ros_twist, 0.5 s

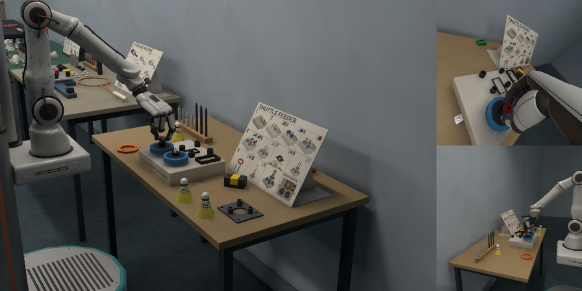R 474 -149 130, 0 0 -100, 52 -85 0, 21, tips 22 45 176, 33 86 177, 9 88 177, -13 57 85, -30 57 77. Base. Camera -449 -2086 875, 49 80 -35, 85 -53 0

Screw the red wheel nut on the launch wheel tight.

twist: {linear: {x: 0.001, y: -0.001, z: 0.001}, angular: {x: 0.00, y: 0.00, z: -1.76}}
gripper: {position: 0.006}
thumb: {thumb_x: -0.003, thumb_y: -0.002, thumb_z: 0.000}
index: {index_x: 0.000, index_y: 0.000, index_z: 0.000}
middle: {middle_x: 0.000, middle_y: 0.000, middle_z: 0.000}
ring: {ring_x: -0.001, ring_y: 0.003, ring_z: -0.006}
little: {little_x: -0.001, little_y: 0.003, little_z: -0.006}
cmd_vel: {linear: {x: 0.000, y: 0.000}, angular: {z: 0.000}}
